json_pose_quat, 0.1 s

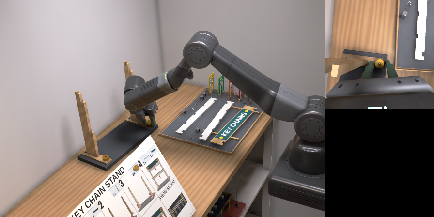R 746 -30 46, 5 -37 -93, -99 -13 0, 35. Base. Camera -242 1352 1107, 47 -72 -51, -86 -51 -8
{"arm": {"position": [0.746, -0.030, 0.046], "rotation": [0.124, 0.739, -0.647, 0.143], "gripper": 0.035}, "base": [0.000, 0.000, 0.000]}

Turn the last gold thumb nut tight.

{"arm": {"position": [0.745, -0.033, 0.046], "rotation": [0.094, 0.851, -0.490, 0.164], "gripper": 0.040}}
